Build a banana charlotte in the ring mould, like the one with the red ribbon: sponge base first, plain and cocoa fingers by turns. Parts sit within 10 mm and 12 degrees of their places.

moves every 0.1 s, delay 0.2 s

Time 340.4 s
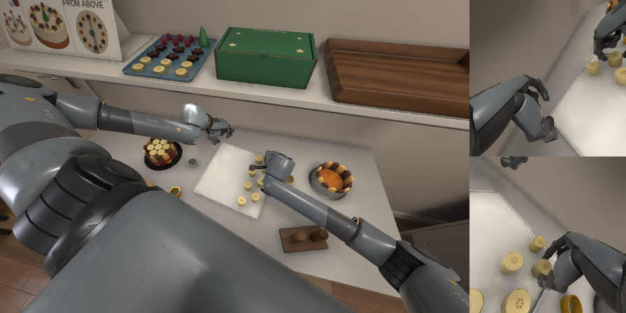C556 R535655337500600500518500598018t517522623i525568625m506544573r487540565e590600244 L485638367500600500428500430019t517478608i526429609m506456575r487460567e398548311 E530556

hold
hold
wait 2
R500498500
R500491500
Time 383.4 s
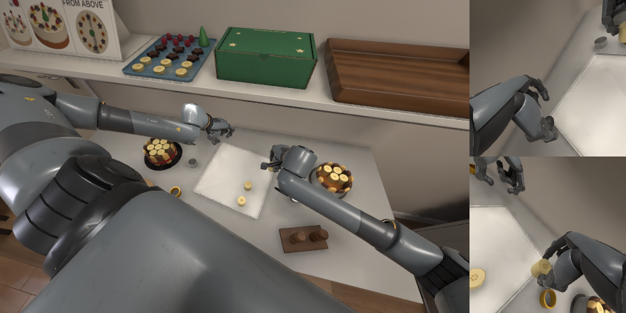C556 R548634330500600501513499599017t517522624i525569625m506544571r487540563e604590235 L485638367500600500428500430019t517478608i526429609m506456575r487460567e397548312 E530556

R560495493500508500500e520484471
R560499493e518482471
R558502493500501499500e515482472
R555504493e512483475
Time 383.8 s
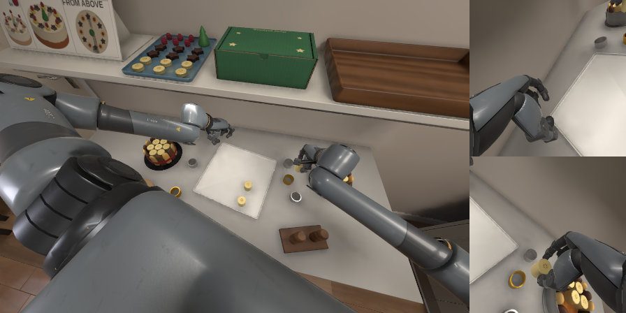C556 R571632327499600500524500597017t517522624i525569625m506544571r487540563e613582222 L485638367500600500428500430019t517478608i526429609m506456575r487460567e398548311 E530556

R545505494e508487481
R528504496e504492489
R513502499
hold
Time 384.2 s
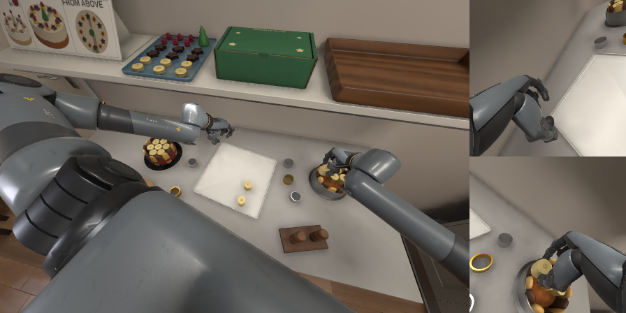C556 R593634324500600500524500597017t517522624i525569625m506544571r487540563e617577214 L485638367500600500428500430019t517478608i526429609m506456575r487460567e397548312 E530556

R500500500
hold
hold
R498503501
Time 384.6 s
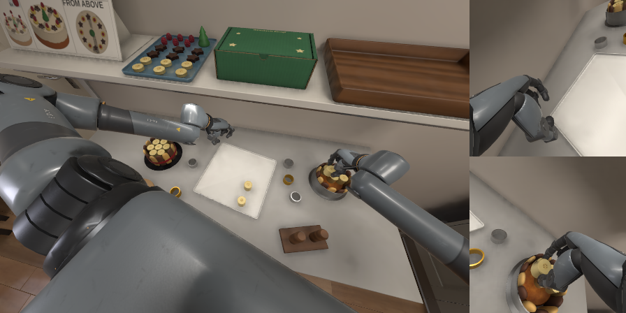C556 R595634324500600500524500597017t517522624i525569625m506544571r487540563e617577214 L485638367500600500428500430019t517478608i526429609m506456575r487460567e398548311 E530556

R498507502499500499500
R499513501
R500516501
R500518501
